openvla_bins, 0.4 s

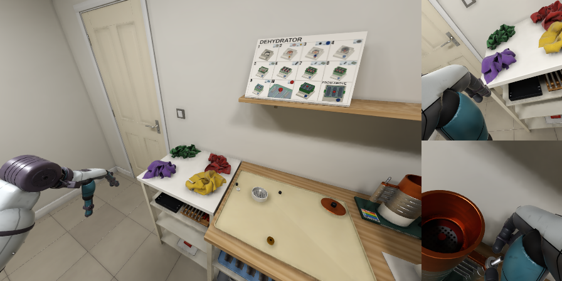R 992 243 578, -3 91 41, 49 -34 80, 15, tips 24 33 134, 26 83 136, 9 54 92. L -443 228 578, 0 88 47, -7 47 -88, 119, tips 21 14 152, 30 -130 154, 6 -130 154. Base. Camera 683, 0 -88 -47

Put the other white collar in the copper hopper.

122 108 102 137 130 124 32 128 128 128 128 128 128 128 128 128 128 128 128 128 128 128 255 128 128 128 128 128 128 128 128 128 128 128 128
